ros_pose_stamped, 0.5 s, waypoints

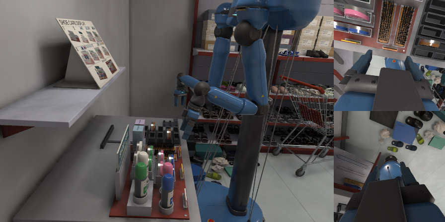R 295 -484 847, 1 0 -100, -79 -62 -1, 59. L 321 263 954, 29 5 -96, 1 -100 -5, 94. Base. Camera 435 1236 1421, -2 -94 -35, -100 0 5
right_pose: {position: {x: 0.2947, y: -0.4841, z: 0.8469}, orientation: {x: -0.899, y: 0.438, z: -0.003, w: 0.004}}
right_gripper: {position: 0.0595}
left_pose: {position: {x: 0.3214, y: 0.2631, z: 0.9544}, orientation: {x: -0.989, y: -0.003, z: -0.147, w: 0.026}}
left_gripper: {position: 0.0940}
base: {forward: 0.0000, left: 0.0000, turn_left: 0.000}

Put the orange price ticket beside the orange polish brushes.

finished: true
